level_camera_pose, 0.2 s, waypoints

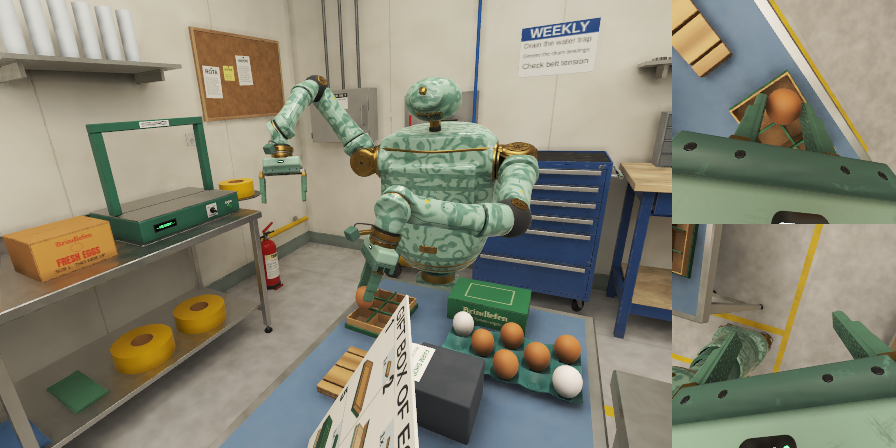R -172 255 1057, -1 94 -33, -100 0 5, 110. L 43 411 747, -35 94 -5, -17 -1 98, 41. Base. Camera 501, -2 31 95, 100 6 0
R457564514499594467400500505110 L511603437465594495483499598041 B500500500

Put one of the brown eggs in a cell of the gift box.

L509609436465593495483499598039
